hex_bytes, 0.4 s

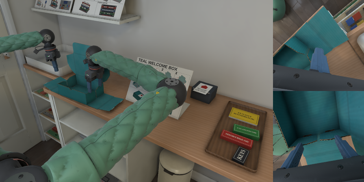R -237 578 1016, -9 99 6, 51 -1 86, 79. L -509 539 1175, 9 99 -5, -5 5 100, 0. Base. Camera 661, 0 51 86, 100 -1 0

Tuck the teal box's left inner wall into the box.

7FB8017FF80080080046EA8DA098207EC814089FFF800800800
